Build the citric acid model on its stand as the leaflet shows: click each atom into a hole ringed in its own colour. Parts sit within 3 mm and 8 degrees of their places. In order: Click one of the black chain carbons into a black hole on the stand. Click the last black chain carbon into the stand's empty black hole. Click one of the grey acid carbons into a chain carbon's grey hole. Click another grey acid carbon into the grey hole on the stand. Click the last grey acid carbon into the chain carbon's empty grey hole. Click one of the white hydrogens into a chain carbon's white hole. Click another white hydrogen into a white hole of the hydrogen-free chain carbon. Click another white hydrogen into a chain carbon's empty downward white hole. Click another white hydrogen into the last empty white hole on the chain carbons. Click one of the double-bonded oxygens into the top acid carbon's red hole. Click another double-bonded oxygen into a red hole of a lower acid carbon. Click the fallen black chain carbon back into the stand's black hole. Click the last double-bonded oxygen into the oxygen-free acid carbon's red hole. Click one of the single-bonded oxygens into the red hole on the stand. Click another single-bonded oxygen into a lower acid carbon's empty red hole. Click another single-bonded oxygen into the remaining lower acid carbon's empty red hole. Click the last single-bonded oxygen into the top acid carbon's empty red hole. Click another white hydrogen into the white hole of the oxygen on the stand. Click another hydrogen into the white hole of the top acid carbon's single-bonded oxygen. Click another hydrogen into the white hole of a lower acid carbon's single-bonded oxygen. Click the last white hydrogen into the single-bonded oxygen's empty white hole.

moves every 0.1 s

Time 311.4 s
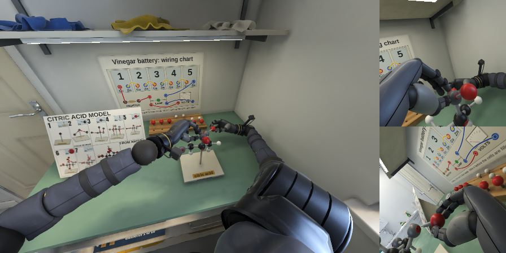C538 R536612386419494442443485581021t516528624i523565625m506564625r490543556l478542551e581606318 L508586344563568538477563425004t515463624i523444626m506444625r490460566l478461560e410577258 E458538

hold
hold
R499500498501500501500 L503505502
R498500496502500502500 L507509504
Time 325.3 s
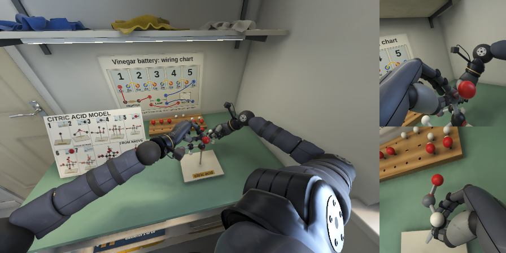C538 R527620379420551467500553584024t516527624i524565625m507565626r490543556l478542551e608585304 L510588346564567538477563426004t515463625i523444625m507443625r490459566l478461560e412579259 E458538

R493497510499500527500
R499499499502505529500
R505500488504510528500
R509499478506514526500e487546442
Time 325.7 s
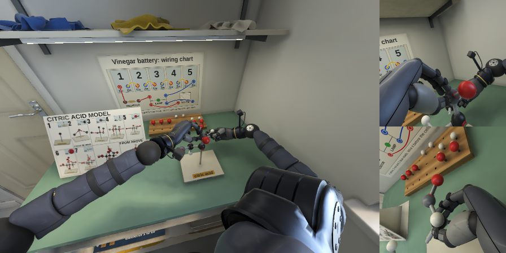C538 R526619377404515477487547587024t516527624i524565625m507565626r490543556l478542551e603602293 L510588346564567538477563426004t515463625i523444625m507443625r490459566l478461560e412579259 E458538

R512498472506517523500e483541434
R512497470505518521500e478536433
R510496471504516518500e473529438
R506496475503514515500e472522449
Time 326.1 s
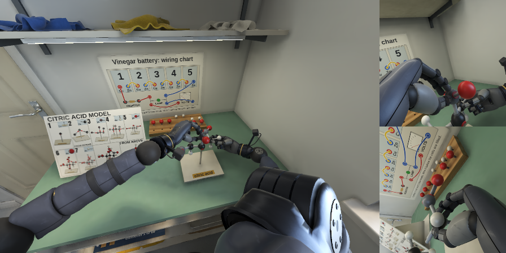C538 R531616366401487502497538592024t516527624i524565625m507565626r490543556l478542551e594618266 L510588346564567538477563426004t515463625i523444625m507443625r490459566l478461560e412579259 E458538

R502496480503512512500
R500497486502509509500t501524492m499486494
R498497490501505506500
R498498495501502504500
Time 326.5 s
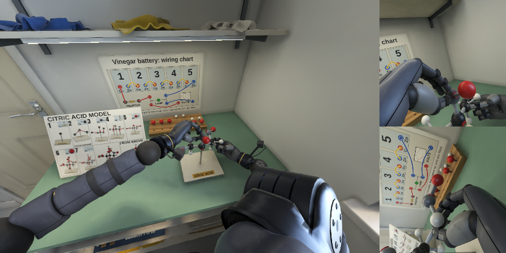C538 R531615361404476513504536593023t515527624i524565625m506565626r490543556l478542551e585623252 L510588346564567538477563426004t515463625i523444625m507443625r490459566l478461560e412578259 E458538

hold
R500500500
hold
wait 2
R498499498
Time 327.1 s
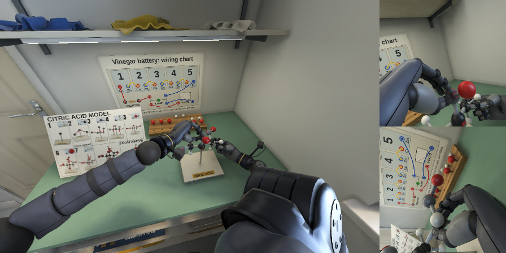C538 R531614361404474513504535593023t515527624i524565625m506565626r490543556l478542551e584623251 L510588346564567538477563426004t515463625i523444625m507443625r490459566l478461560e412579259 E458538

R496499496
R495499495500501500500
R496498496
R497498497
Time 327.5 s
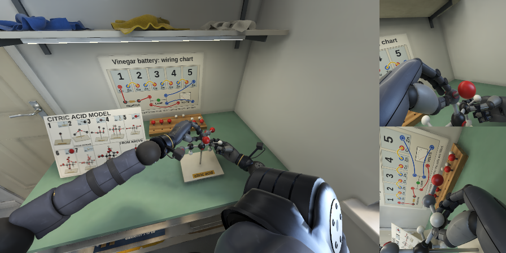C538 R529614359404474514504536593023t515527624i524565625m506565626r490543556l478542551e583623250 L510588346564567538477563426004t515463625i523444625m507443625r490459566l478461560e412579259 E458538

R497499498
R497499497e505496499
R497498497e508494499
R497498497e508494499
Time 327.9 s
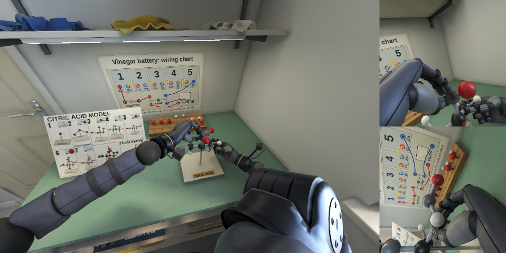C538 R528613358404474514504536593023t515527624i524565625m506565626r490543556l478542551e585622249 L510588346564567538477563426004t515463625i523444625m507443625r490459566l478461560e412579259 E458538

R497498497e507495499
R498499498e504497500
Re501499500
hold
hold
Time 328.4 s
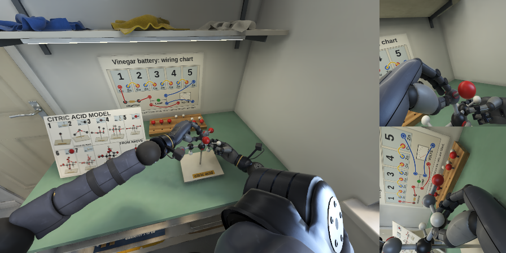C538 R527613358404474514504536593023t515527624i524565625m506565626r490543556l478542551e587620249 L510588346564567538477563426004t515463625i523444625m507443625r490459566l478461560e412579259 E458538

L502501500
Rt500524493i499489497 L503503499
hold
hold
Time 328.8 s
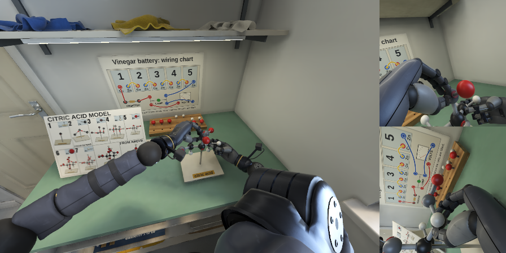C538 R528613358404474514504536593023t515527625i524565625m506565626r490543556l478542551e587620249 L511589346564567538477563426005t515463625i523444625m507443625r490459566l478461560e413580259 E458538

L502501500
Lm500501500
Rt501528490i498487496m499484493 Lm500501500
R497499498499500499500t502532488i497485495m499482492 L502502500
R496498497499499499500t502533487 L503503500t501499500
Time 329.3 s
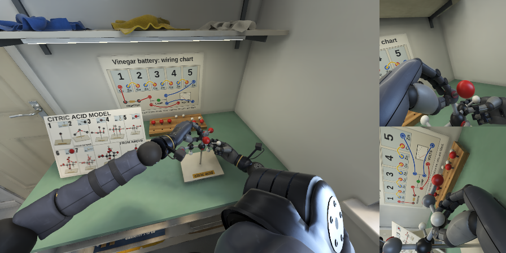C538 R527613357404475515505536593023t515528624i524565626m505565626r490543556l478542551e588620249 L511589346564567538478563426004t515463625i523444625m506443625r490459566l478461560e413580259 E458538

R496498497i497484494 Lm500501501
R496498498m500481491
hold
Lt501499499
Rt501530488i498482494 Lm499501501
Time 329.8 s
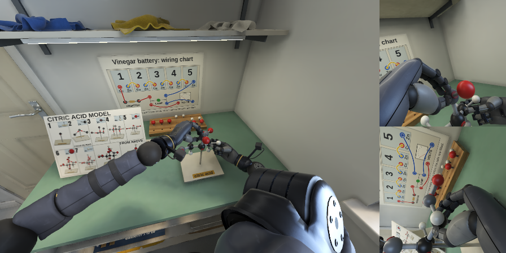C538 R527613357404475515505537593023t515528624i524566625m505565626r490543556l478542551e588619249 L511589346564567538478564426004t515463625i523444625m506444625r490459566l478461560e413580259 E458538

R496499498501500501500
R496499498502500502500 L502504500
Lt500499500m500500501
R497498498
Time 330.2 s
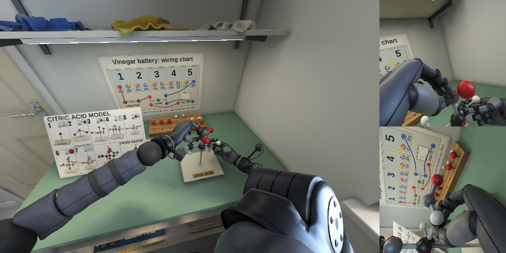C538 R527613357405473515505536593022t515528624i525565625m506565626r490543556l478542551e586621248 L511589346564567538478564426004t516463624i523444625m505444626r490459566l478461560e413580259 E458538

L502503500
Lm501500500
R496498498 Lt499499500
R494497496 L503505501
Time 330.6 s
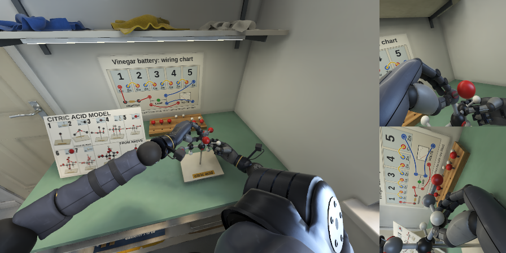C538 R527613357405473515505536593022t515528624i525565625m506565626r490543556l478542551e586621248 L511589346564567538478564426004t516463624i523444625m506444625r490459566l478461560e413580259 E458538

R493496495 L504506501
R493496495501499500500 L504506501t499498500
Lm500500501
R493497496 Lt498498500
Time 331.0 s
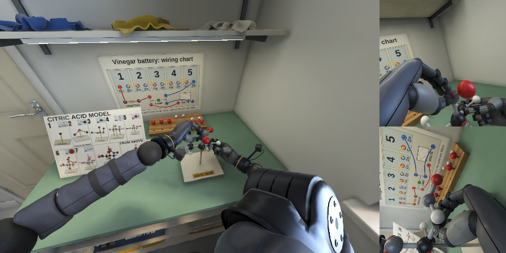C538 R527613357405474516506535593022t515530624i525567626m506567626r490543556l478542551e586621247 L511589347564567538478564426004t516463625i523444625m506444625r490459566l478461560e413580259 E458538

Rt501528489i496480493m500478490
Lt498498499
R492496495 L504508502
R491496494 L504509504
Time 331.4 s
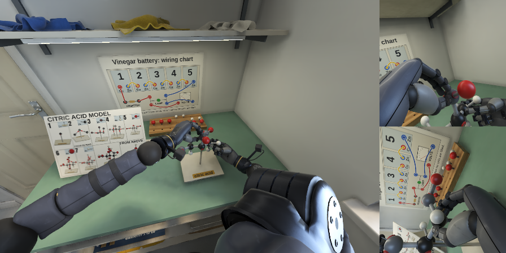C538 R527613357405474517506536593023t516530624i526567626m509567626r490543556l478542551e586620247 L511589347564566538478564426004t516464625i523444625m506444625r490459566l478461560e413580259 E458538

R491495495t503530488i496482494m497480492 Lt498497499
L505509503m500499502
Lt497496499
hold
L505507502m500501500
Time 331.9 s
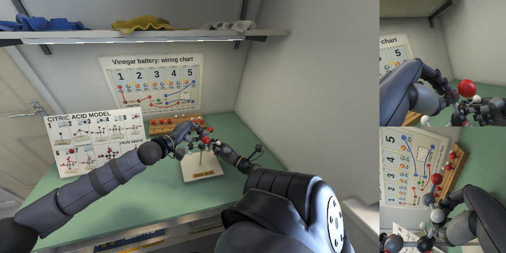C538 R527613356405474517507536593022t517531624i526568626m507568626r490543556l478542551e586620247 L511590347564567538478564426006t516464624i524443625m506443626r490459566l478461560e413579260 E458538

R494497497 L505505501i500501500
R496499499 L504504499t497495499
R498500500 L503502498t497495499
R500500500 L503500497m501502499
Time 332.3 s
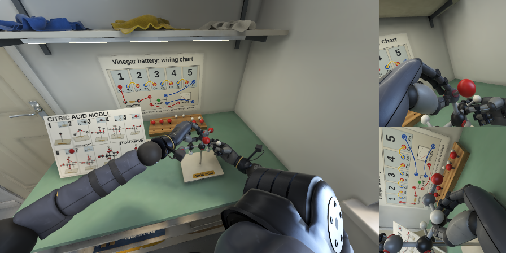C538 R527613356405473515505535593022t517530624i526567626m507567626r490543556l478542551e586621247 L511589347564567538478563426005t513462624i524443626m506442627r490459566l478461560e413580259 E458538

R501500500 Lm501503498
R500500500 L503500498
Rt502531487i496483495 Lt501499500i500502499m500504498
Lt502499500m500505498
Rt501524491i497487496m499486495 Lt502500500
R501500500t500508498i499496499m500495499 L501498497t503500500m499505498
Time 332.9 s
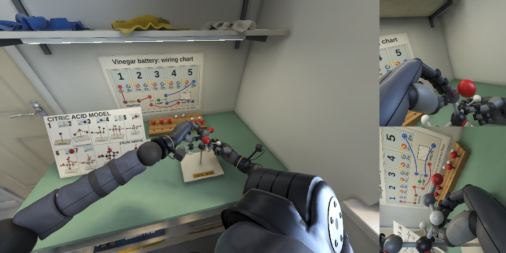C538 R527613357405473515505535594023t517529624i525566626m507566626r490543556l478542551e586621247 L511589346564567538478563426002t512461624i524444625m507442626r490459566l478461560e413580259 E458538

R501501500t500499500i500501500m500501500 L499496496
Rt500498500i500502500m500502500 Lt503501500m499504498
Rt500498500i500503500m500503500 Lt501502500i500499500m500499500
Rt500497500i500504500m500504500 Lm500497501
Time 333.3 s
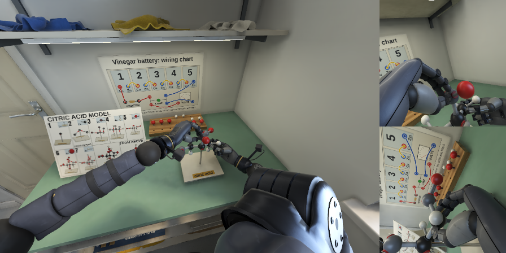C538 R527613357405473514504535594028t517526624i526569626m507569626r490543556l478542551e585621248 L510588346564567538477563426001t516462624i524445625m506447624r490459566l478461560e412579259 E458538

Rt499492500i499507500m500507499r500498504l500499501
Rt499494500i499505500m500505499r500499504l500498505
Rt499496500r500498507l500499504
Ri499500500m499500500l500499503 L499499499
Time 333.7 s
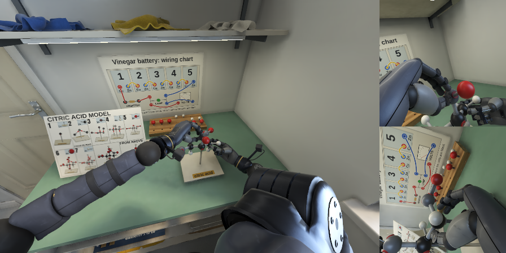C538 R527613357405473514504535594040t516520624i525575626m507575626r490541559l478540554e585621248 L510588346564567538477563426004t515463624i524444625m506444625r490459566l478461560e412579259 E458538

R507502499r500500503l500500502 L493495498500499500500
R515504497r500500502 L484491496499498500500
R518505494499499499500r500500502l501500502 L471491496498494501500
R517506492498497498500r500500502 L459494497497490501500t500504500i500496500m500496500
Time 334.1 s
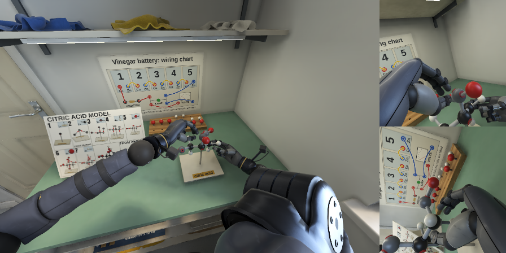C538 R532615355405474514504535593041t516519624i524575626m506574626r490540564l478540557e585620246 L503586344562568539480562424004t515463624i524444625m506444625r490459566l478461560e407578256 E458538

R511507483498493496500r500500502l500500502 L448499498495487502500t500512500i500488500m500488500
R503507471497488495500l500500502 L440501500494485502500t500518500i500482500m500482500e473497476
R488502464498485496500 L436503499495484502500e474497474
R473495462500483498500 L436503498495483502500e476498473
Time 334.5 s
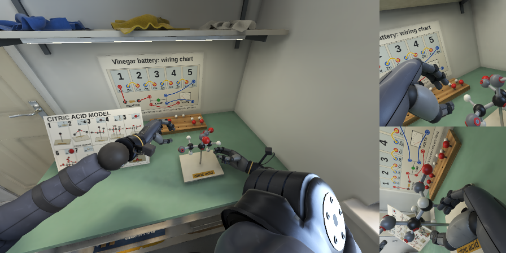C538 R533617344402480500492539592041t516519624i524575626m506574626r490540566l478540559e590615242 L478586344551573547496556417036t515478624i524427625m506427625r490459566l478461560e396578245 E458538

R465492466501485500500 L436504497495483503500e479498474
R465493472502488501500 L436505496495483503500e481496475
R470495477502491502500 L437505495495482502500e482497474
R476496480502493502500 L437504494495482502500
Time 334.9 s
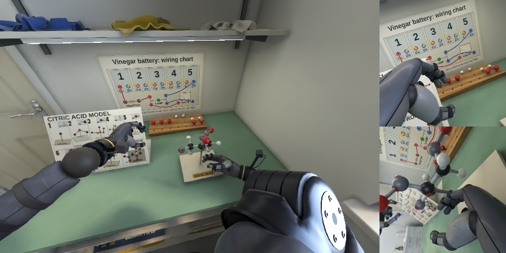C538 R519615330404479481475537589041t516519624i524575626m506574626r490540566l478540560e590614239 L449588343535578552517550415041t515481624i524425625m506425625r490459566l478461560e388577234 E458538

R482497484501495502500 L437504492495482502500
R487498489501496501500 L437504491496482503500
R492499494 L441504491496483503500e490496480
L446503491496484502500e491493483
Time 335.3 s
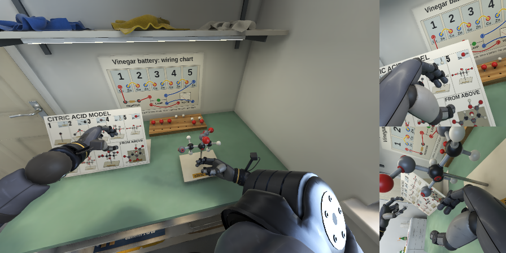C538 R513613325406478475469535588041t516519624i524575626m506574626r490540566l478540560e589615238 L422590339518582554538545419041t515481624i524425625m506425625r490459566l478461560e382576224 E458538

L454502492497486502500e493494486
L462502492497488502500
L471502493498490501500
L478501495499493501500
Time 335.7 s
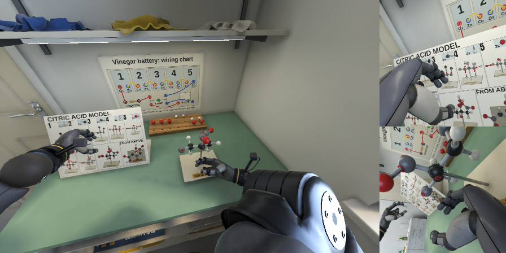C538 R513614325406478475469535588041t516519624i524575626m506574626r490540566l478540560e589615238 L404591335507585553551543425041t515481624i524425625m506425625r490459566l478461560e380574219 E458538

L487501497499496501500
hold
hold
hold
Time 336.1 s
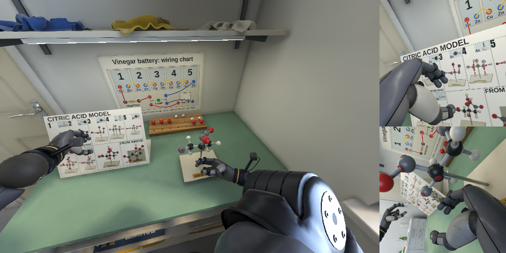C538 R513614325406478475469535588041t516519624i524575626m506574626r490540566l478540560e589615238 L401591335504585552553543427041t515481624i524425625m506425625r490459566l478461560e380574218 E458538

hold
hold
B500500496
B500500489
B500500479
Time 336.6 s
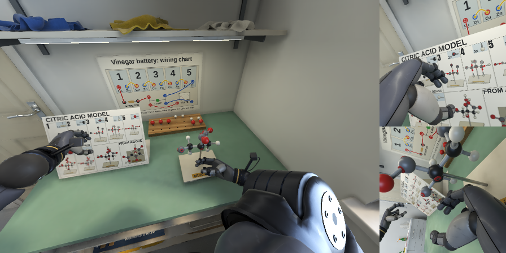C538 R513614325406478475469535588041t516519624i524575626m506574626r490540566l478540560e589615238 L401591335504585553553543427041t515481624i524425625m506425625r490459566l478461560e380574218 E458538

R501500500 L501500501 B500500469
B500500459
R501500500 L501500501 B500500451
R501500500 B500500445
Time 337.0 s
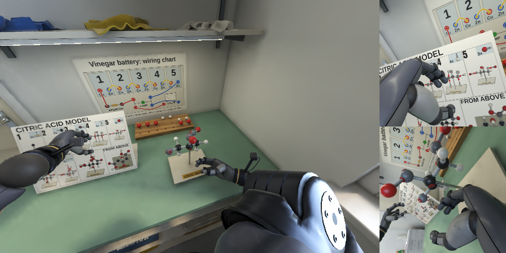C538 R513614325406478475469535588041t516519624i524575626m506574626r490540566l478540560e589615236 L401591335504585553553543427041t515481624i524425625m506425625r490459566l478461560e380574221 E458538

B500500438
R501500500 L501499500 B500500432
B500500427
L501500501 B500500424
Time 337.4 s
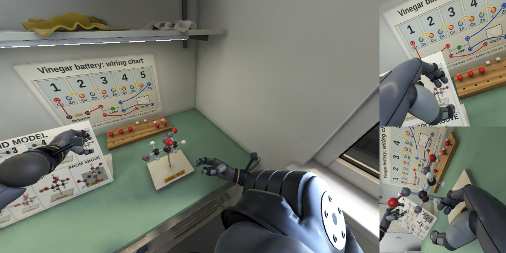C538 R513613325406478475469535588041t516519624i524575626m506574626r490540566l478540560e589615236 L401591335504585552553543427041t515481624i524425625m506425625r490459566l478461560e380574222 E458538

B500500421
B500500419
B500500418
B500500419
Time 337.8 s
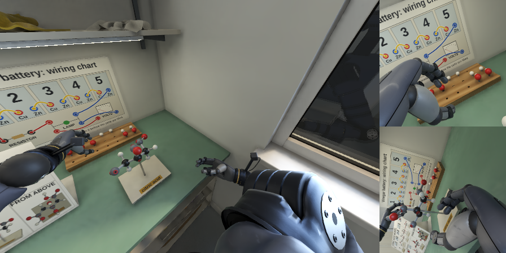C538 R514614325406478475469535588041t516519624i524575626m506574626r490540566l478540560e589615238 L401591335504585552553542427041t515481624i524425625m506425625r490459566l478461560e380574218 E458538

B500500421
B500500424
B500500429
B500500434
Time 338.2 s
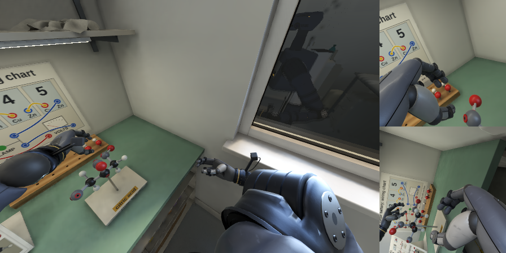C538 R513614325406478475469535588041t516519624i524575626m506574626r490540566l478540560e589615238 L401591335504585552553542427041t515481624i524425625m506425625r490459566l478461560e380574218 E458538

B500500440
B500500447
L499499499 B500500455
B500500463
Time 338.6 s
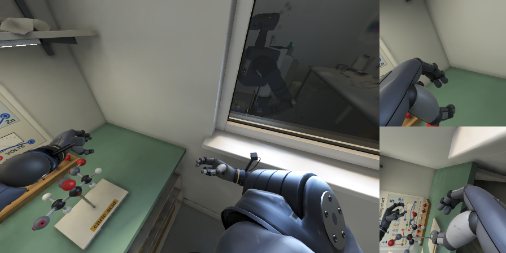C538 R513614325406478475469535588041t516519624i524575626m506574626r490540566l478540560e589615238 L401591335504585552553542427041t515481624i524425625m506425625r490459566l478461560e380574218 E458538

B500500472
R499500500 L500500499 B500500482
B500500492
R498500500 L499500499
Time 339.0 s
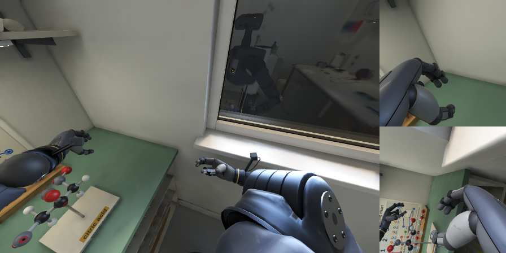C538 R513614325406478475469535588041t516519624i524575626m506574626r490540566l478540560e589615238 L401591335504585552553543427041t515481624i524425625m506425625r490459566l478461560e380574218 E458538

L498500499
L499500499
hold
hold
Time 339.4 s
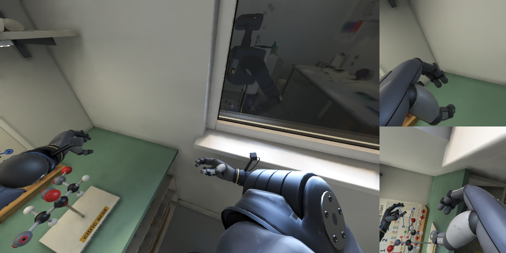C538 R513614325406478475469535588041t516519624i524575626m506574626r490540566l478540560e589615238 L401591335504585552553543427041t515481624i524425625m506425625r490459566l478461560e380574218 E458538

hold
E510499
E534497
E566495
E599492
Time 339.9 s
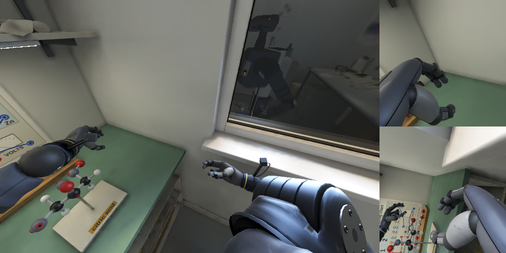C538 R524614323403478487479535591041t516519624i524575626m506574626r490540566l478540560e589615228 L414591346510585552544543421041t515481624i524425625m506425625r490459566l478461560e379574232 E465538

E626490
E642489
E644489
E634490
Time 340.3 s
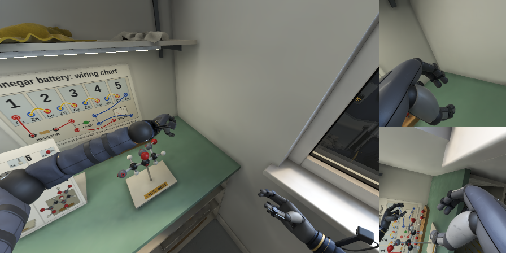C536 R567615300409478534525535590041t516519624i524575626m506574626r490540566l478540560e579616186 L480592372533585541502543410041t515481624i524425625m506425625r490459566l478461560e396575288 E493536

E612491
E580493
hold
hold
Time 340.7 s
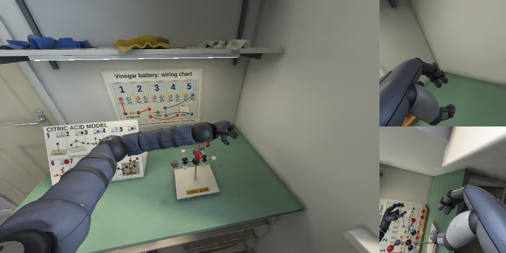C533 R594616261435478572564535569041t516519624i524575626m506574626r490540566l478540560e552617154 L550593365548585521460543419041t515481624i524425625m506425625r490459566l478461560e437576330 E521533

hold
hold
hold
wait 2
L493502509500497501500
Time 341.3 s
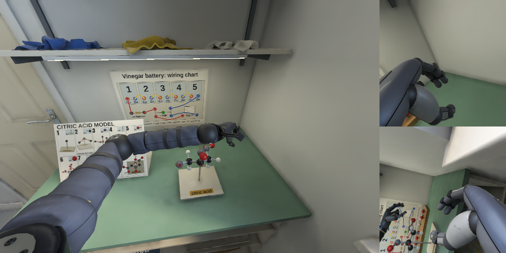C533 R595616259436478574566535567041t516519624i524575626m506574626r490540566l478540560e550617153 L554593364549585519458543420041t515481624i524425625m506425625r490459566l478461560e439576331 E522533

L485505520499494503500
L477508531498490504500
L470509539498487505500
L464511543498485506500e491493500
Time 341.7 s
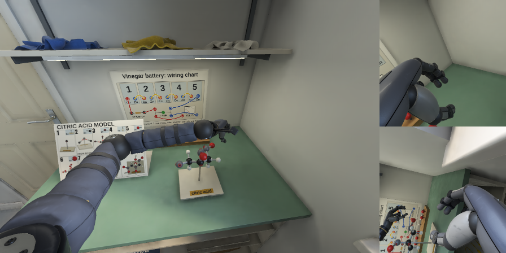C533 R595616259436478574566535567041t516519624i524575626m506574626r490540566l478540560e550617153 L544596377541588524467539414041t515481624i524425625m506425625r490459566l478461560e437576331 E522533

L460512545497484507500
L458513545497484507500
L457513544498484507500
L455514543498484507500e497497500
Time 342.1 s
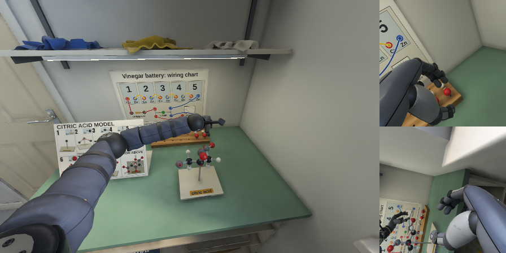C533 R595616259436478574566535567041t516519624i524575626m506574626r490540566l478540560e550617153 L525602396526593528485532407041t515481624i524425625m506425625r490459566l478461560e434574331 E522533

L454514541497484507500e497495500
L452513539497483507500e500495501
L451514538498483507500e502498501
L450514536498484507500e503499501
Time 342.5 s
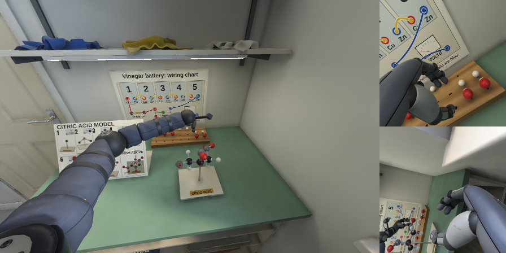C533 R595616259436478574566535567041t516519624i524575626m506574626r490540566l478540560e550617153 L507608412511595528503528404041t515481624i524425625m506425625r490459566l478461560e433572331 E522533

L450514534498484507500e505498501
L452513530498484506500
L456513525499485506500
L463513519499488505500
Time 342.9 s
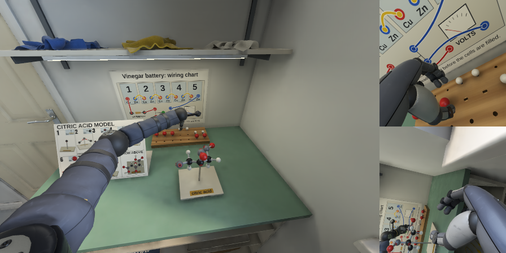C533 R595616259436478574566535567041t516519624i524575626m506574626r490540566l478540560e550617153 L485614425496597525523526406041t515481624i524425625m506425625r490459566l478461560e436572332 E522533

L469513515499490504500
L478512510499492503500
L486511506499494503500
L493507502
